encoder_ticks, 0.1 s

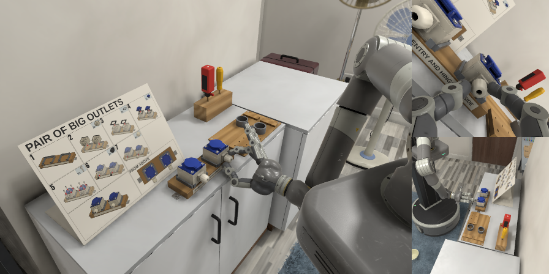R joints 34 90 14 114 -27 -108 46, 575 73 53, 87 50 1, 31 -55 77, 23, tips 0 -26 176, 30 123 158, 0 20 179, -30 121 161. Torso joints 780. Base. Camera -88 411 674, 76 -29 -58, -36 -93 -1
2440,3070,2210,3346,1746,822,2574,23,0,-26,176,30,123,158,0,20,179,-30,121,161,780,0,0,2048

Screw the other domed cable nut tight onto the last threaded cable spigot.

2456,3077,2224,3350,1741,832,2617,6,0,-22,176,30,125,157,0,15,178,-30,124,157,780,0,0,2048
